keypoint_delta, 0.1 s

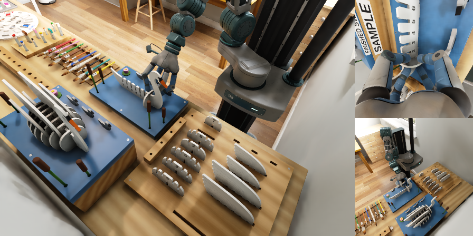R -51 562 555, -36 78 -52, 90 44 3, 29, tips 0 -24 157, 24 0 157, 0 24 157, -24 0 157. Base. Camera 1491, 5 80 60, 100 -7 0

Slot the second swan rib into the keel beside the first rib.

R504493505496497500504501500t500499500i501500500m500501500r499500500 B500500500
